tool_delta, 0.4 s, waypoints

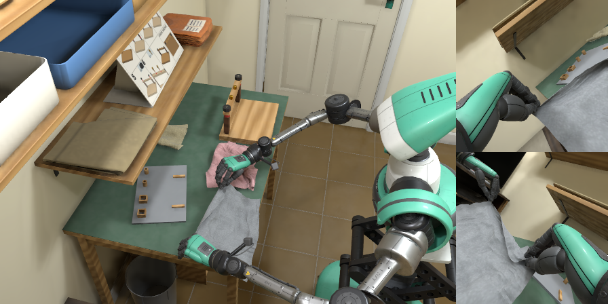R -15 1182 1108, -53 76 -36, -64 -64 -43, 0, tips 13 39 125, 20 51 126, 4 49 125, -13 47 122, -28 49 110. L -123 1168 816, -51 79 35, 64 61 -46, 0, tips 12 -45 124, 21 -49 125, 4 -50 127, -13 -47 122, -28 -49 110. Base. Camera 1286, 0 67 74, 100 0 0

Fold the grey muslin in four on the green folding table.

R503496500t503522491i500487495m500496498r500500500l500501500 L502505498t504485494i499510496m501508496r500499500l500499500 B500500500
